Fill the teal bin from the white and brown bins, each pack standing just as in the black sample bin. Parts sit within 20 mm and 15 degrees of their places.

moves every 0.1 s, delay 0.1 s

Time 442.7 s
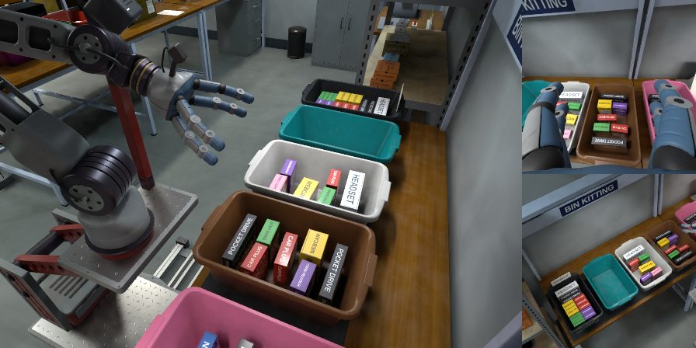C540 R483576371586544475470505405126t518426647i518574647m482574647r482426647e336541398

hold
B500504500
B500513500
B500527500
B500541500
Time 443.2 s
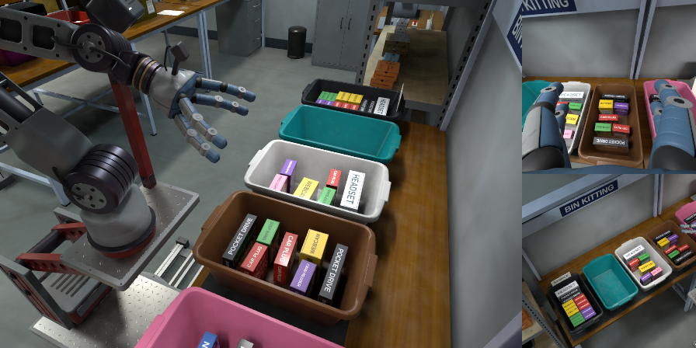C540 R485576373586544475470505405126t518426647i518574647m482574647r482426647e336541400

B499552500
B499560500
B500565500
B500567499
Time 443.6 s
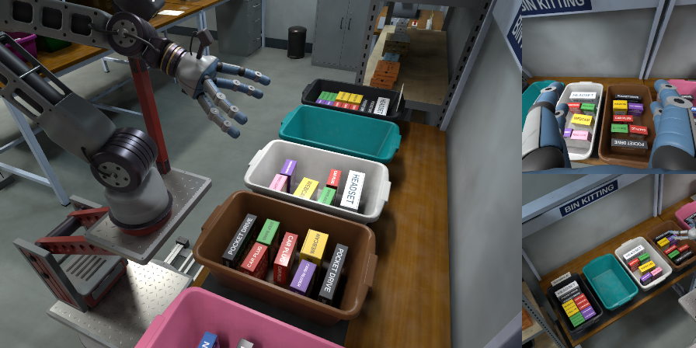C540 R493576394586544475470505405126t518426647i518574647m482574647r482426647e344541418

B499565499
B500559500
B500551500
B499541500
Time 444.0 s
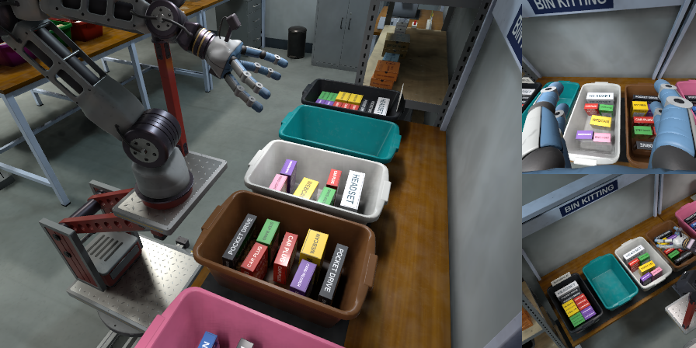C540 R504576417586544475470505405126t518426647i518574647m482574647r482426647e355541442

B500529500
B500516500
hold
hold
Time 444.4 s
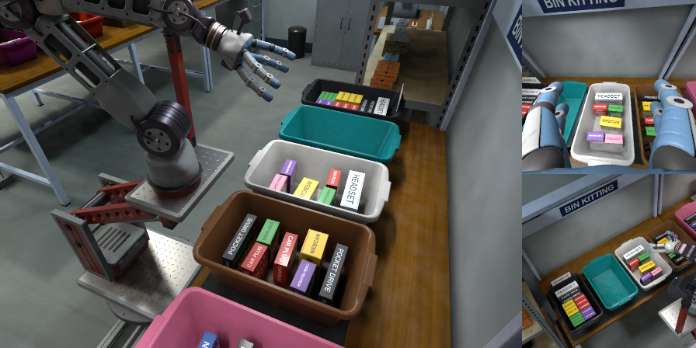C540 R508576427586544475470505405126t518426647i518574647m482574647r482426647e360541455

hold
hold
hold
hold
R502503500498499503500t500502500i500498500m500498500r500502500
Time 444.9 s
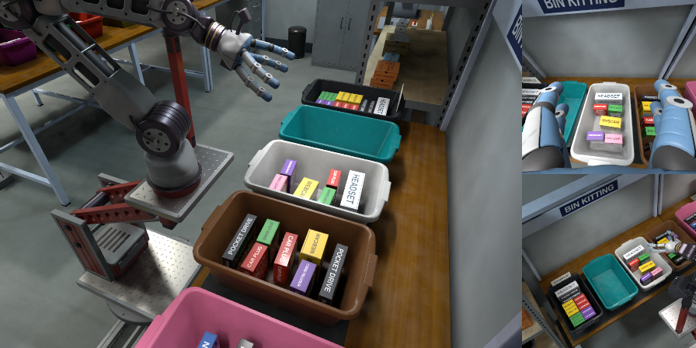C540 R508576427586544475470505405126t518426647i518574647m482574647r482426647e360541454

R504507500496497506500t500505500i500495500m500495500r500505500
R508512501493495509500t500509500i500492500m500492500r500508500
R509514501491494512500t500510500i500490500m500490500r500510500
R512519501489492516500t500510500i500489500m500489500r500511500
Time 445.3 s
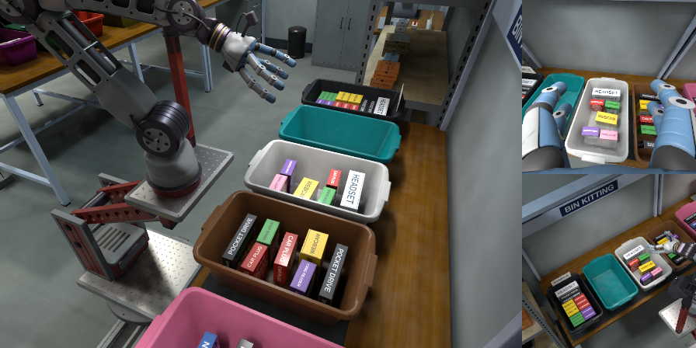C540 R510580427583550476475496403118t518433647i518567647m482567647r482433647e363539454

R513522503488490518500t500508500i500489500m500489500r500511500
R514525504488487520500t500506500i500489500m500489500r500511500
R512526505488485521500t500505500i500489500m500489500r500511500
R511527506489484521500t500505500i500489500m500489500r500511500
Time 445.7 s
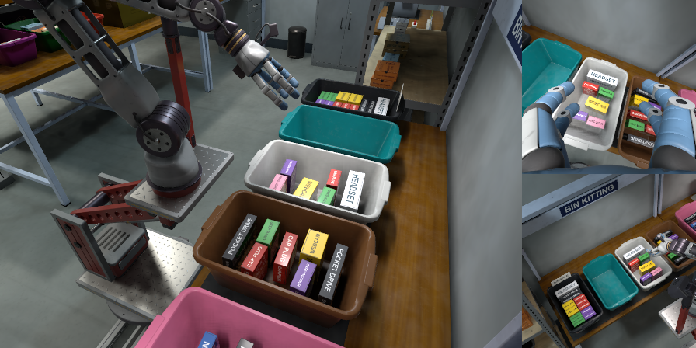C540 R514589428571567478494475403095t518443647i518554647m482554647r482446647e375530450

R510527507490483520500t500507500i500489500m500489500r500511500
R510527509491482520500t500508500i500489500m500489500r500511500
R509527510492481520500t500509500i500489500m500489500r500511500
R507527510493480519500t500509500i500488500m500488500r500512500
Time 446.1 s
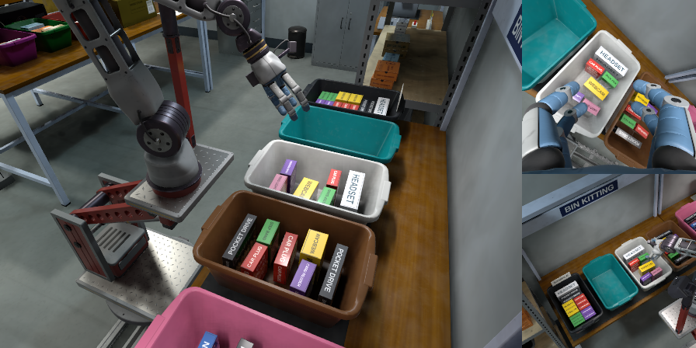C540 R518601431554583483526465410074t518451647i518541647m482541647r482459647e392523448

R506526511494479519500t500509500i500494500m500494500r500506500
R505525512495479518500t500508500i500495500m500495500r500505500
R504525513497479518500t500509500i500496500m500496500r500504500
R502525514498478518500t500505500
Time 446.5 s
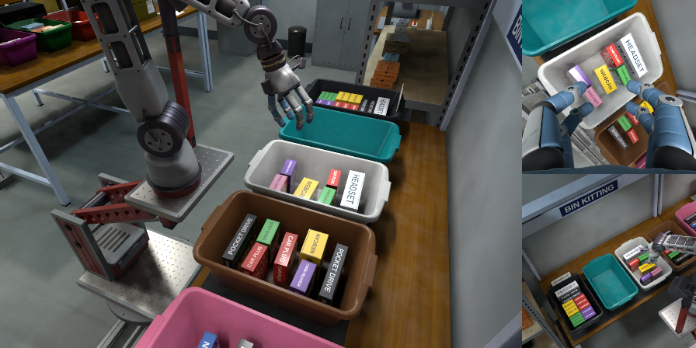C540 R520612436534593489560469426055t518462647i518533647m482533647r482467647e409518446

R502526515499477518500t500505500
R501528515501476517500t500502499i500497499m500497499r500503499
R501530514502478516500t500506499i500492498m500492498r500508498
R501536512502482513500t500503500i500500499m500500499r500500499
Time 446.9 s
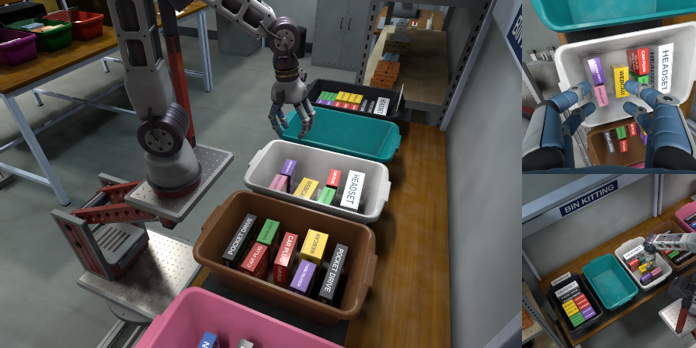C540 R520623442512599496586488450046t518468647i518529647m482529647r482471647e426516446

R500540509502487509500i500502500m500502500r500498500
R500538505502492505500i500504501m500504501r500496501
R500532502501495502500
R500524501500498501500
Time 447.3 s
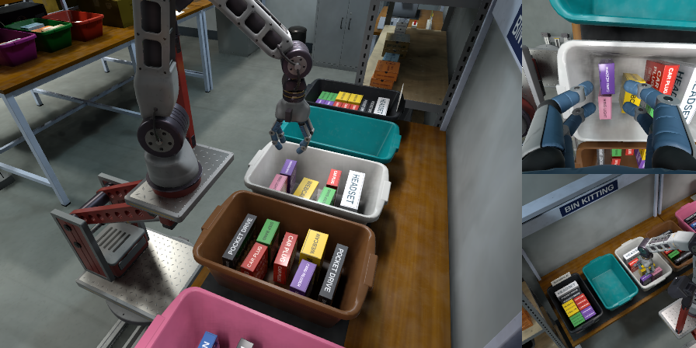C540 R519638446500600500594499465043t518470647i518529646m482529646r482471646e443517446

R500516501
R500509500
R500505500
R500503500
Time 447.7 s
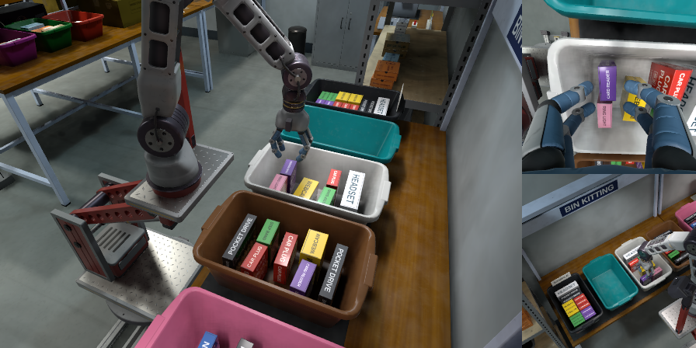C540 R519645446500600500594500466044t518470647i518530647m482530647r482470647e449518446

hold
hold
hold
R500508500
R499516501501500500500
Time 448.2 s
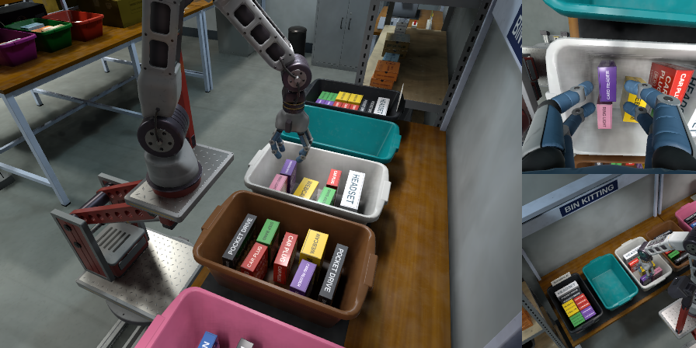C540 R519645446500600500594500466044t518470647i518530647m482530647r482470647e450518446

R499521501
R498521501
R499521500
R500518500
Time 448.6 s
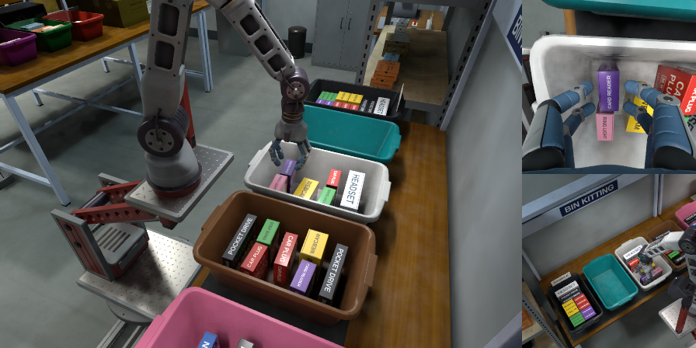C540 R519654446500600500594500466044t518470647i518530647m482530647r482470647e456520446

R500515500
R500512500
hold
R500502500
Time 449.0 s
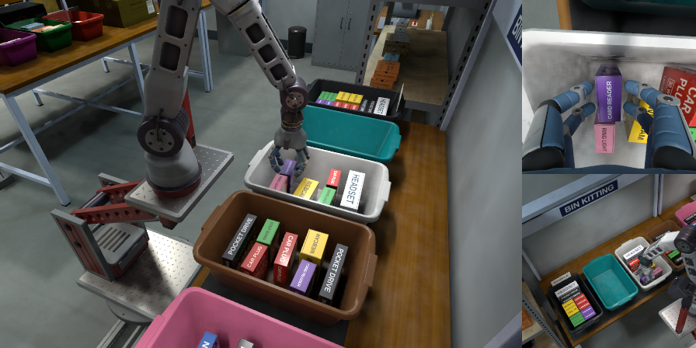C540 R519660446500600500594500466044t518470647i518530647m482530647r482470647e462521446

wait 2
Rt500502500i500498500m500498500r500502500
Rt500506500i500495500m500495500r500505500
Ri500495500m500495500r500505500
Rt500506500i500495500m500495500r500505500
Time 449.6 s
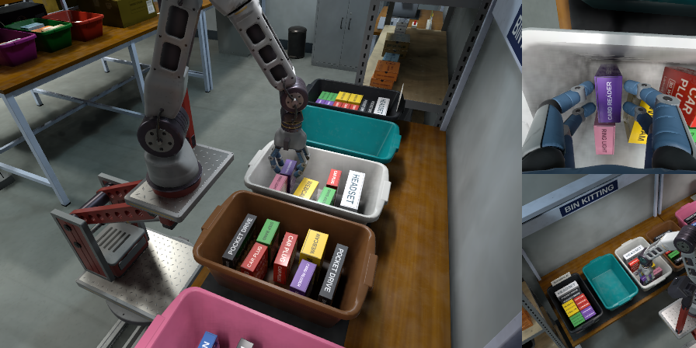C540 R519660446500600500594500466040t518472647i518528647m482528647r482472647e462521446

Rt500504500i500495500m500495500r500505500
Rt500503499i500496499m500497499r500503499
Rt500506498i500491498m500492498r500508498
Rt500509497i500486496m500487496r500513496
R500498500t500510497i500486496m500487496r500513496
R500490500t500509497
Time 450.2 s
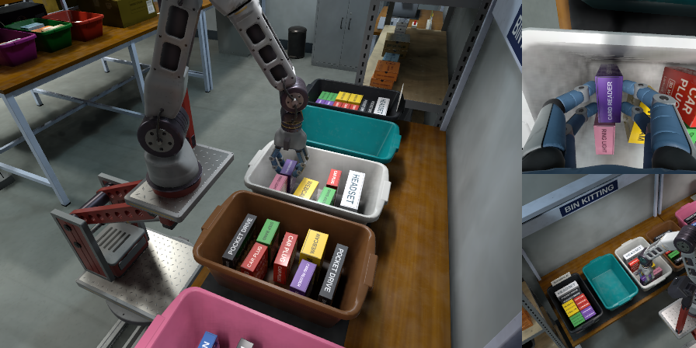C540 R519660446500600500594500466032t518477647i518524647m482524647r482476646e462521446

R500479500
R500464500
R500452500
R501443501500498500500
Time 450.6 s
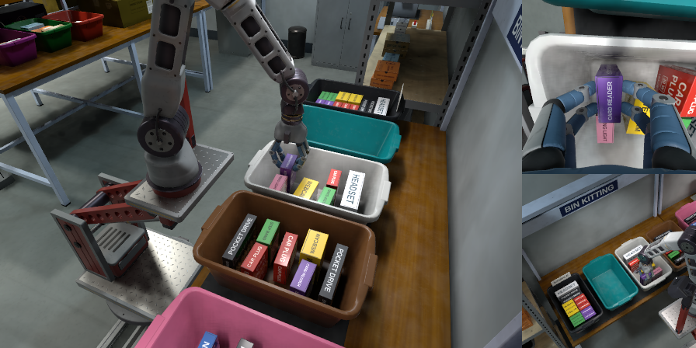C540 R519652446500600500594500466031t518477646i518524647m482524646r482477646e455519446

R502441502500495500500
R504442507500483498500
R507448513500470496500
R509462518500460495500
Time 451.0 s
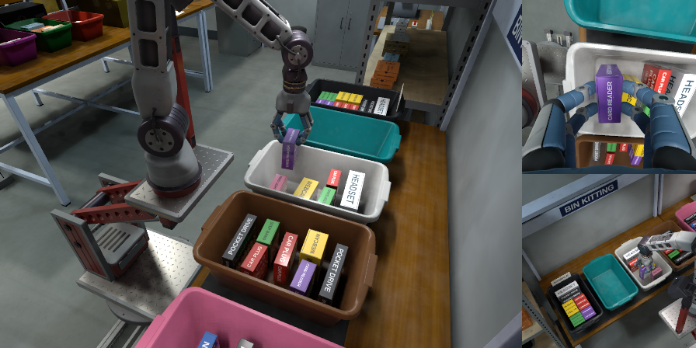C540 R520628448502600501597499476031t518477646i518524647m482524646r482477646e438516446

R511477520499455494500
R512489521498452494500
R512495521497452493500
R512498521496452495500
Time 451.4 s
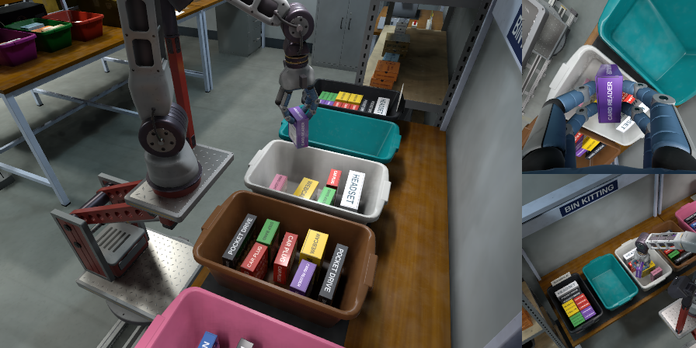C540 R524616455509600502593491537031t518477646i518524647m482524646r482477646e433516446

R512498522496452496500
R513499521496452498500
R512499521496452499500
R513501521496452501500
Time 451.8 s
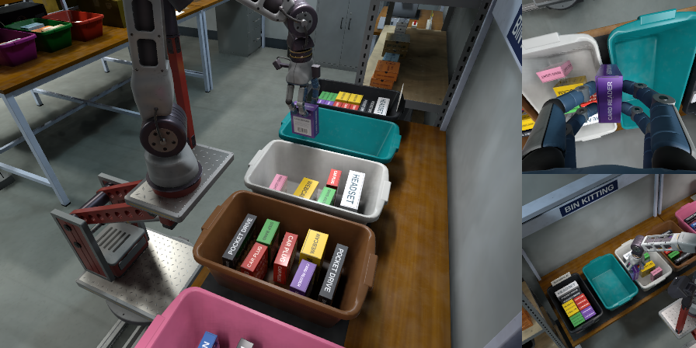C540 R529616464512599504548490587031t518477646i518524647m482524646r482477646e436516447

R513501521497452502500
R513502521498452504500
R513502521499452505500
R514504521500452507500
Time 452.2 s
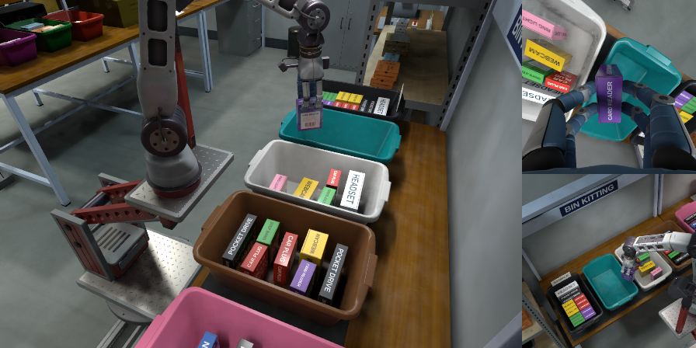C540 R535616473505600506482495598031t518477646i518524647m482524646r482477646e446517450

R513507520502452507500
R513514520503454507500
R511519518504459506500
R508522513504472504500
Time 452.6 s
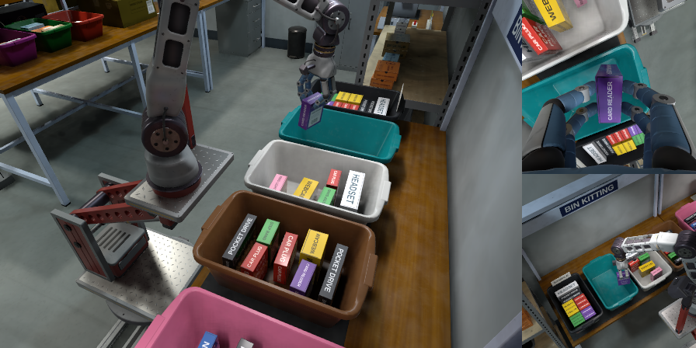C540 R540619481491599507425489566031t518477646i518524647m482524646r482477646e461521455

R504520506503484502500
R502513502
R501507501
R500502500500500500500
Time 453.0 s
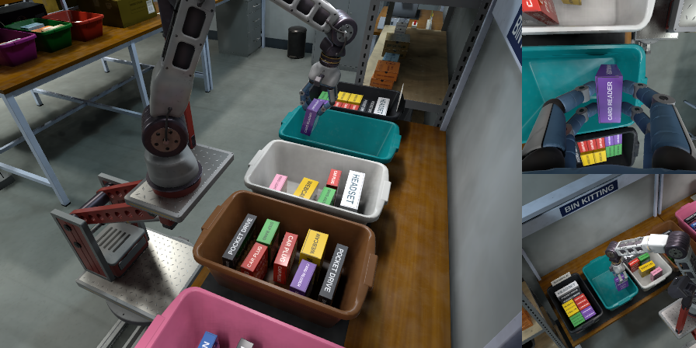C540 R542627485484599507411483541031t518477646i518524647m482524646r482477646e469525457

hold
hold
hold
hold
R497509501
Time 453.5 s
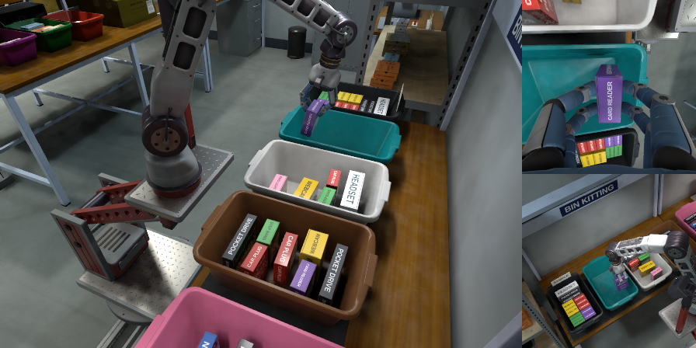C540 R542628485484599507411483541031t518477646i518524647m482524646r482477646e470525457

R494518502
R492528504
R490534504499499500500
R489538505
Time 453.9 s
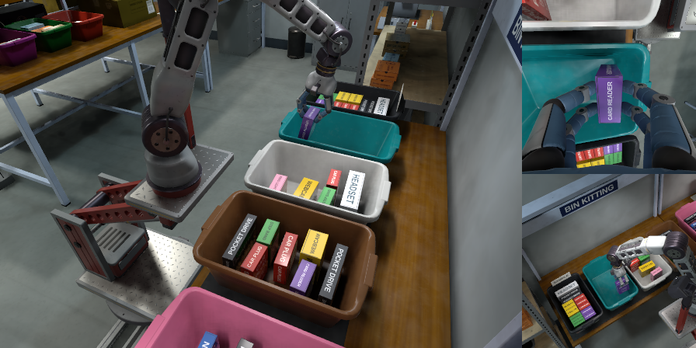C540 R539636486484599507411483541031t518477646i518524647m482524646r482477646e471526458

R490537505
R493536504
R495533503
R497525502
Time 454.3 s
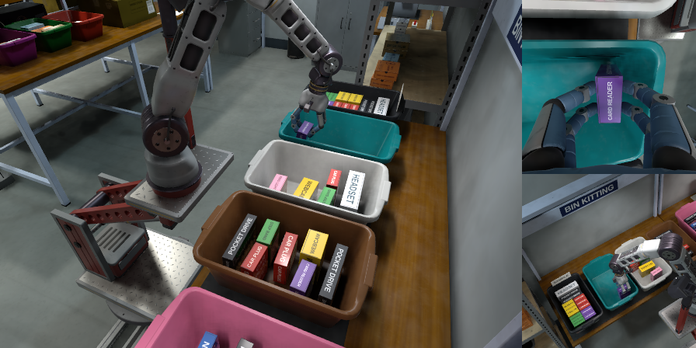C540 R536651488484599506410483541031t518477646i518524647m482524646r482477646e476528461

R498517501500500500500
R498512500
R499510501
hold
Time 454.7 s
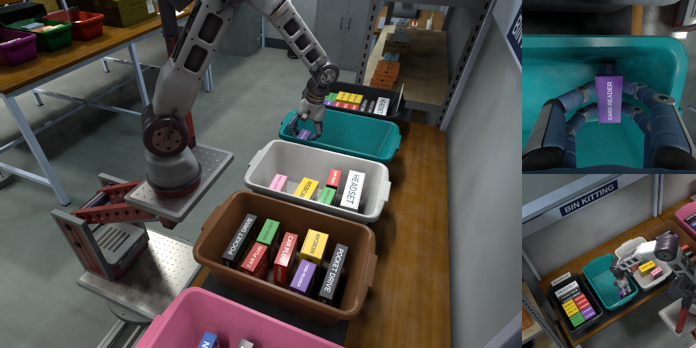C540 R535659488484599506410483541031t518477646i518524647m482524646r482477646e480531463

R500502500
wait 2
Rt500506498i500490497m500491498r500508498
Rt500502499i500496499m500497499r500503499
Rt500499500i500501500m500501500r500499500
hold
Rt500499500i500501500m500501500
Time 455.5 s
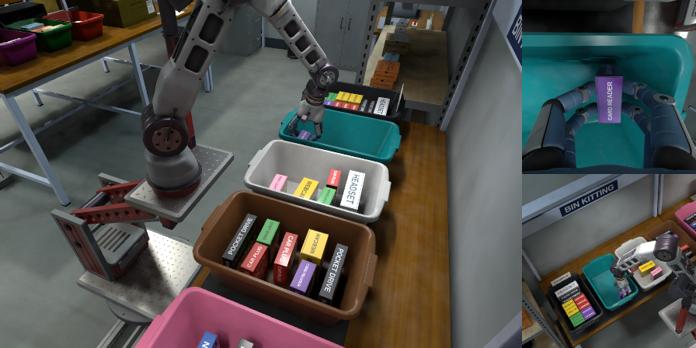C540 R535659488484599506410483541033t518476646i518525647m482525646r482475646e481531463

Ri500501500m500501500r500499500
Rt500497500i500503500m500503500r500497500
Rr500497500
Rm500502500r500498500
hold
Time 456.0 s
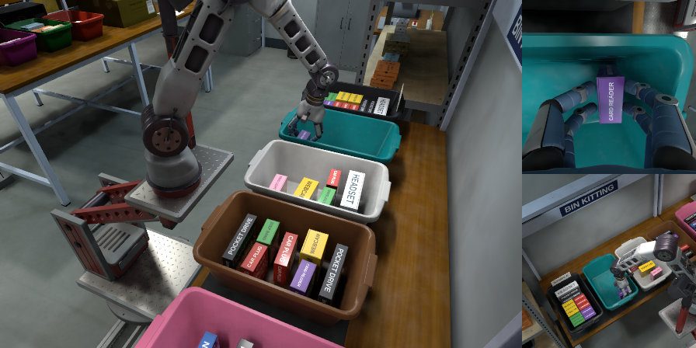C540 R535660488484599506410483541039t518473647i518528647m482528647r482473646e481531463

R500499500i500499500
R501495500i500499500
R501491500
R501488500
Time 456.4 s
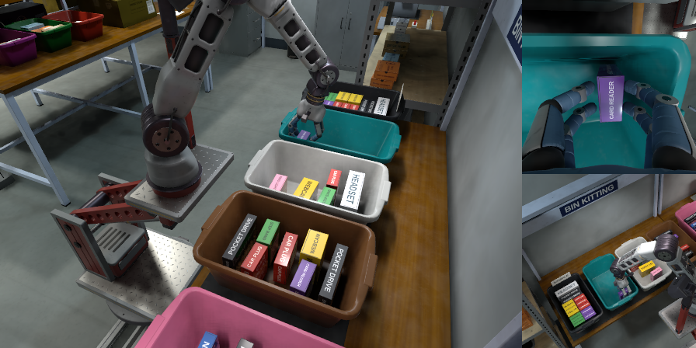C540 R535658488484599506410483541040t518473647i518528647m482528647r482472646e480531463

R500485499
R499476496499503500500
R497468490498508498500t500499500
R492464476496520495500
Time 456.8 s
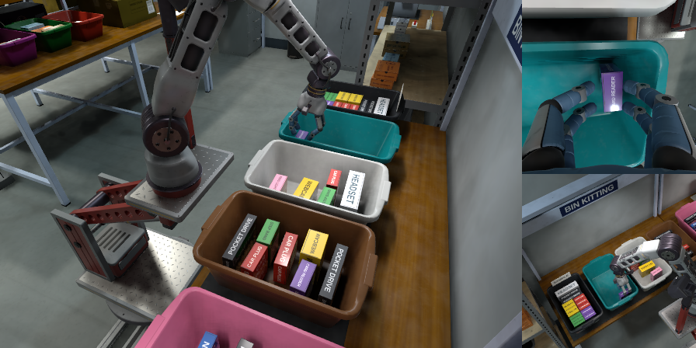C540 R535650487485599506411484543039t518473647i518528647m482528647r482472646e476529462

R486468460495532492500
R483479448495541490500
R481490443496546489500
R481497441497548490500
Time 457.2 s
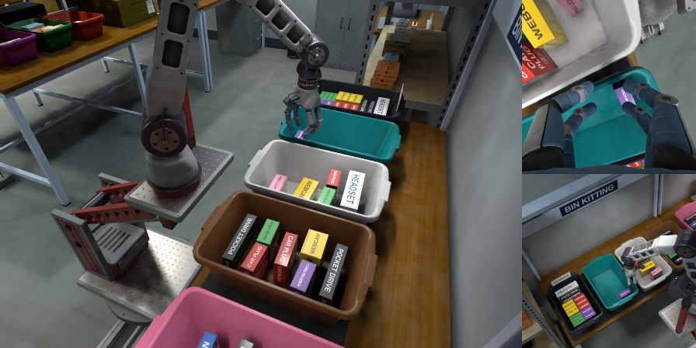C540 R530639470499600503440497580040t518472647i518528647m482528647r482472646e459521453

R480498440499549491500
R481499440502549493500
R481499439503549494500
R482500439504549497500
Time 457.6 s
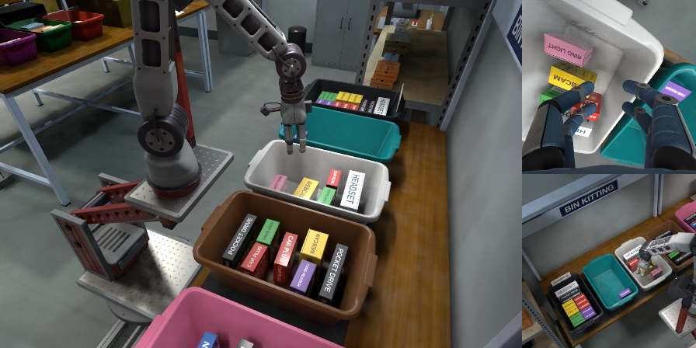C540 R522639446512599500505499600040t518472647i518528647m482528647r482472646e442517446

R481500439505549499500
R482501439506549501500
R482501439506549502500
R483502438506549505500
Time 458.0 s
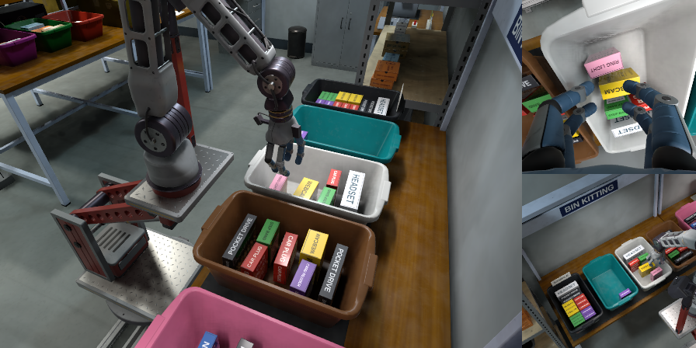C540 R514639421513599499568492573040t518472647i518528647m482528647r482472646e436516444

R483502438506549508500
R484503439505549511500
R484504440503547512500
R485510444501544513500
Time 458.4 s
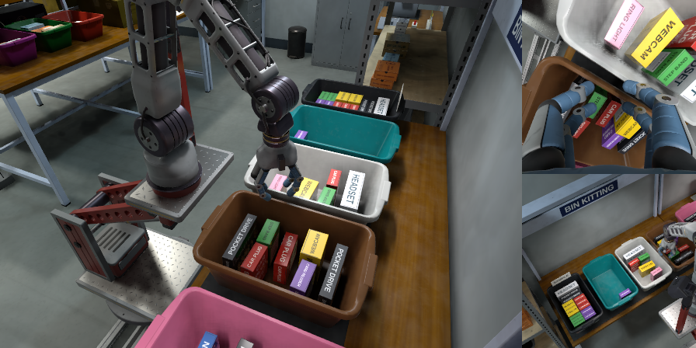C540 R506639396502600502599498512040t518472647i518528647m482528647r482472646e442517437

R487516452500538512500
R492520467499526509500
R496519482499514505500
R499514494
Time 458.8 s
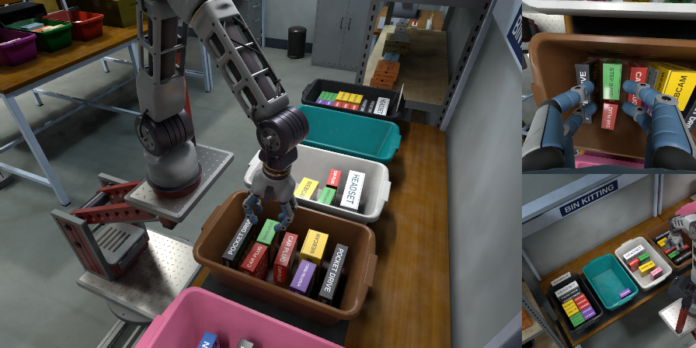C540 R501646379489599505593512466040t518472647i518528647m482528647r482472646e453521425

R500507498
R501503500
R500501500500500500500
hold
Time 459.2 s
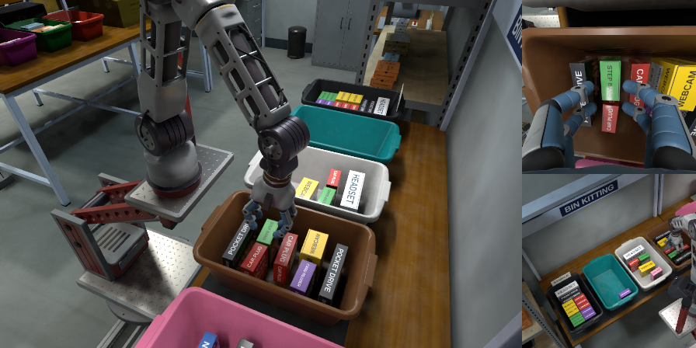C540 R501649378489599505592512464040t518472647i518528647m482528647r482472646e456522422

R500500500
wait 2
R499508499t500498500i500502500m500502500r500498500
R498516499
R498520499
R499519500
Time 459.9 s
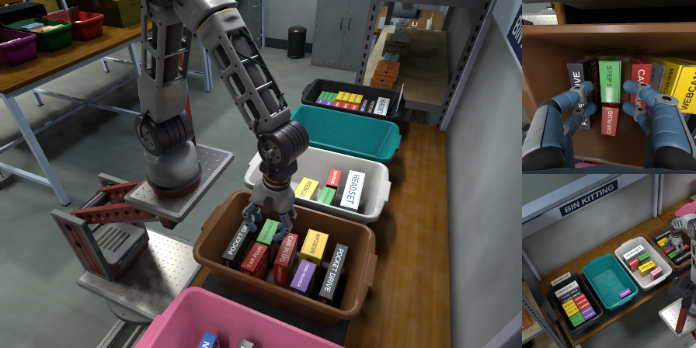C540 R500652378489599505592512464043t518470647i518529647m482529647r482471646e457523420

R500516500
R500513500
R500507500
R500503500
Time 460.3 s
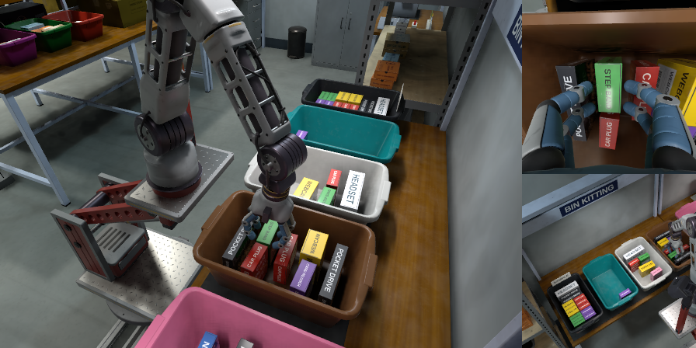C540 R500658378488599505592513464044t518470647i518530647m482530647r482471646e461525417

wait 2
Rt500502500i500498500m500498500r500501500
Rt500505500i500494500m500495500r500505500
hold
Rt500505500i500494500m500495500r500505500
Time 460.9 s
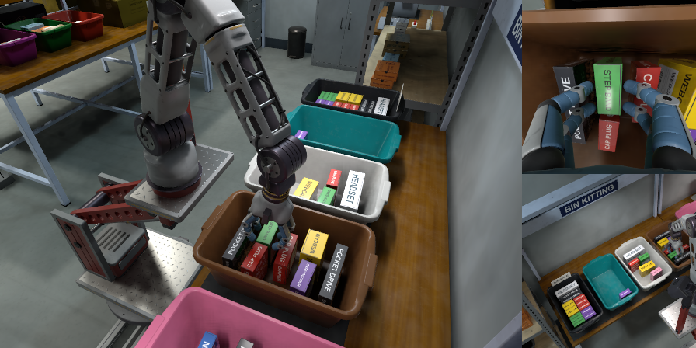C540 R500659378489599505592512464041t518472647i518528647m482529647r482471646e461525417

Rt500505500i500495500m500495500r500505500
Rt500501500i500497499m500498500r500502500
Rt500504498i500492497m500493498r500507498
Rt500508497i500487495m500488496r500512496
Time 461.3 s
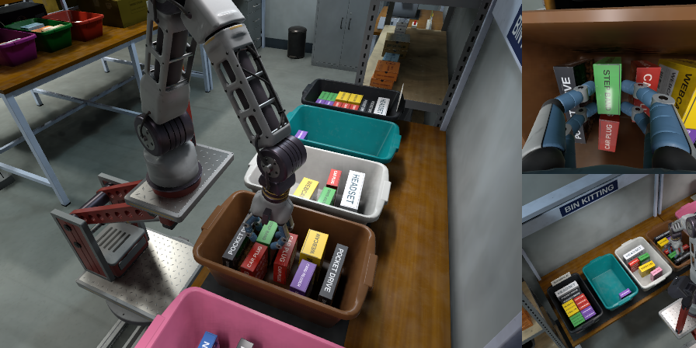C540 R500659378489599505592512464034t518475647i518525647m482525647r482475647e461525417

R500498500t500510497i500486496m500487496r500513496
R500490500i500487496
R500478500
R500462500
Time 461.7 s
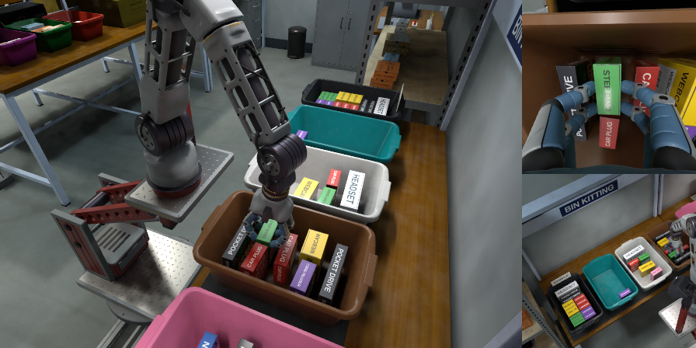C540 R500657378489599505592512464031t518476646i518523646m482524646r482477646e460525417

R500449500
R500441500
R501439502
R505441512499501498500
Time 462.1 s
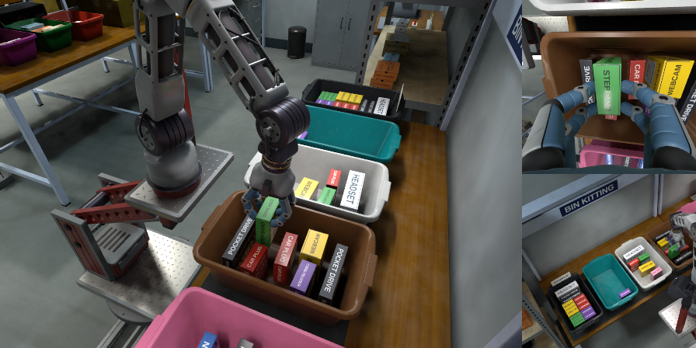C540 R500636378489599505592512464031t518476646i518523646m482524646r482477646e450520426

R509448524499501495500
R514465540499501492500
R519483551499500489500
R521494559499500489500
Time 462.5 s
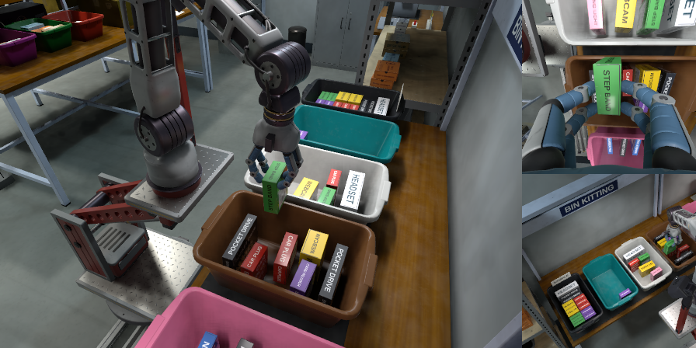C540 R505618390497600503593504462031t518476646i518523646m482524646r482477646e438517438

R522498560499501490500
R523499560499501491500
R522500560500501493500
R522500561501501495500
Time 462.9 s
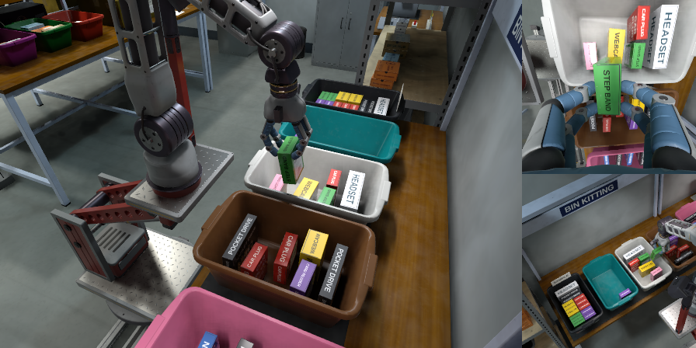C540 R514616414510599500592490462031t518476646i518523646m482524646r482477646e428516446

R523501560501501497500
R523501560
R524501560502500500500
R525501561502501502500
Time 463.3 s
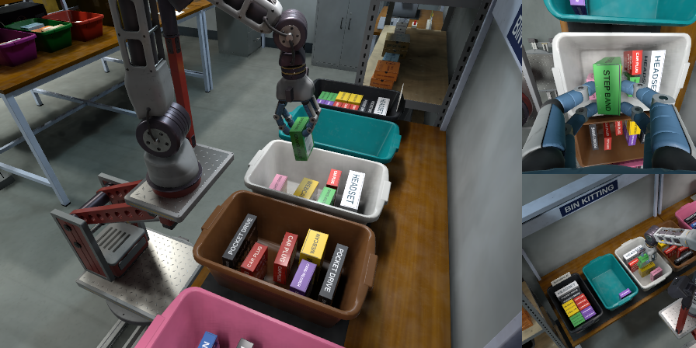C540 R524616439514599500591487461031t518476646i518523646m482524646r482477646e428516446

R525502561503501504500
R525502561503500506500
R524502560503500507500
R525503560503501509500
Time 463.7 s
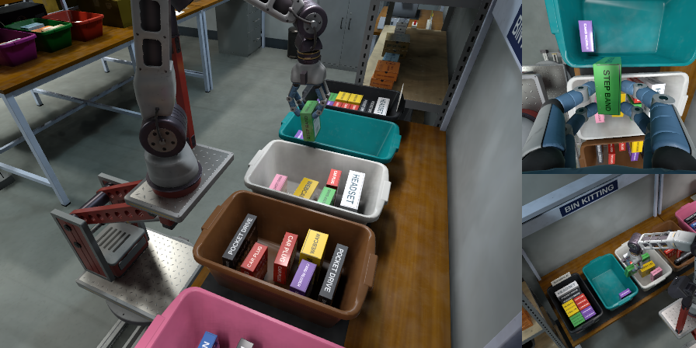C540 R533616463507600502591494460031t518476646i518523646m482524646r482477646e441517447

R525503560504501511500
R525504559505500513500
R524505557505500514500
R522513551504500514500
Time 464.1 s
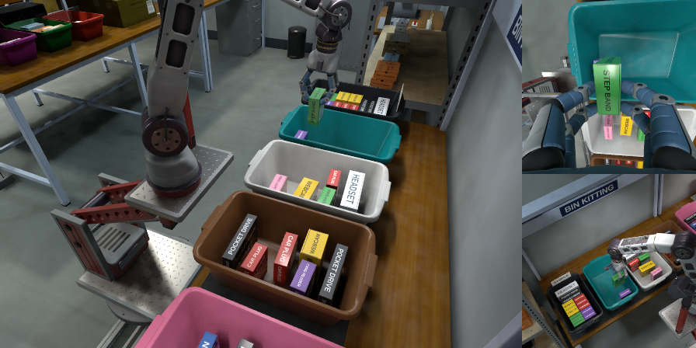C540 R543618488491599507591511459031t518476646i518523646m482524646r482477646e461522456

R518521543503500512500
R511525527502500508500
R505522513
R501514503
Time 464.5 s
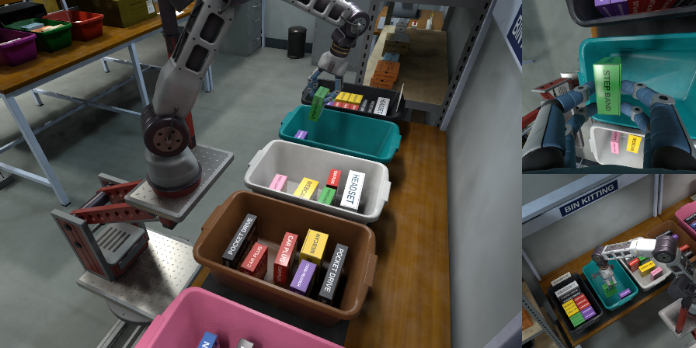C540 R549626503476597510588526459031t518476646i518523646m482524646r482477646e480532465

R501507501
hold
R500501500
hold
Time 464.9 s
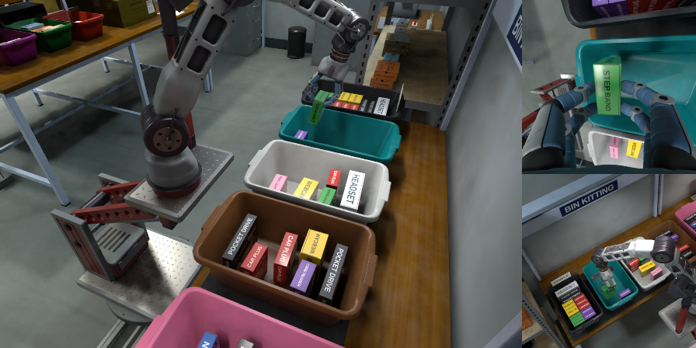C540 R550629504476597511588526460031t518476646i518523646m482524646r482477646e482533466

hold
hold
R497508501
R494518501
R491528503501501500500
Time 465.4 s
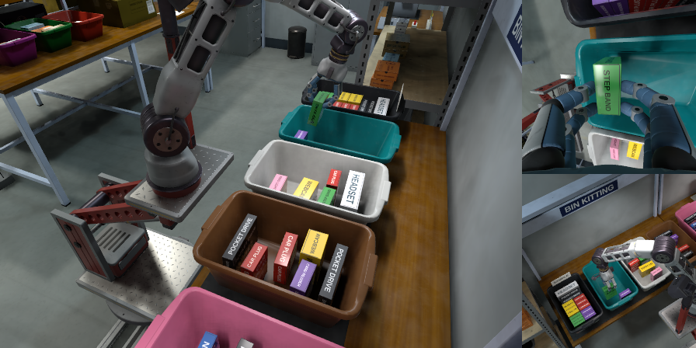C540 R549631504477597511588526460031t518476646i518523646m482524646r482477646e482533466

R489534503
R489538503
R490538503
R492536502
